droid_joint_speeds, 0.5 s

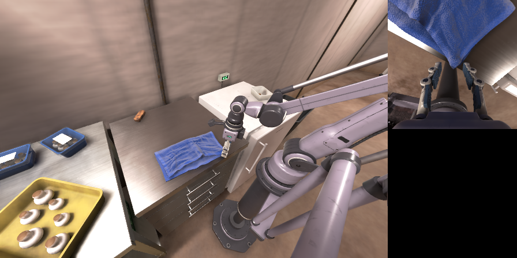R joints -15 -18 129 0 90 -5, 218 59 47, 0 1 -100, 33 -94 -1, 50. Camera 59 422 521, 52 -51 -69, -70 -72 0

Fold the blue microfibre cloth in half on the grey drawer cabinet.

[0.00, 0.18, 0.27, -0.01, 0.01, -0.18, 0.53]
